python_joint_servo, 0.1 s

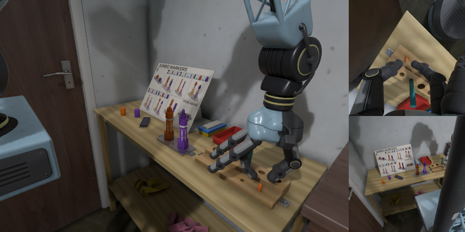R joints 43 35 13 114 -15 32 -143, 569 -315 876, 0 0 -100, -55 83 0, 21, tips 0 -23 176, 30 124 157, 0 21 178, -30 125 157. Torso joints 497. Camera 134 -455 1179, 63 69 -36, 74 -67 1
arm.servo_j([0.742, 0.618, 0.234, 1.987, -0.256, 0.562, -2.492])
arm.gripper.move(0.021)
arm.move_thumb(0.000, -0.023, 0.176)
arm.move_index(0.030, 0.124, 0.157)
arm.move_middle(0.000, 0.021, 0.178)
arm.move_ring(-0.030, 0.125, 0.157)
torso.move(0.497)

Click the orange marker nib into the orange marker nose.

arm.servo_j([0.736, 0.632, 0.229, 1.983, -0.260, 0.552, -2.486])
arm.gripper.move(0.022)
arm.move_thumb(0.000, -0.024, 0.176)
arm.move_index(0.030, 0.124, 0.158)
